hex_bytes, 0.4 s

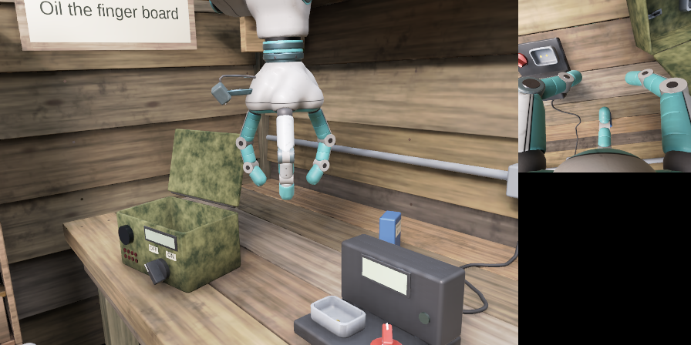R 36 166 667, 0 100 3, 5 -3 100, 80, tips 0 -52 179, 42 24 179, -42 24 179. Camera 1208, -1 23 97, 100 4 0

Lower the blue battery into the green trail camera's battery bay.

4369D69AB7EB7F3A2EA388008077FA80C8037FB80B8017FB
